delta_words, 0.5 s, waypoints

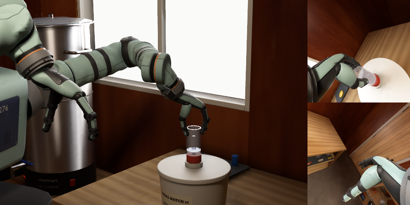R -155 253 835, 0 100 0, 92 0 -40, 81, tips 13 -10 103, 18 89 104, 3 90 105. L 100 382 1232, 1 100 -1, -93 1 -37, 30, tips 14 -18 104, 17 -61 105, 3 -61 105. Base. Camera 638, 0 24 97, 100 2 0

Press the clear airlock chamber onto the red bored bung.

R left 1 L down 16 close 15t503466486i499523492m500513496 B500500500
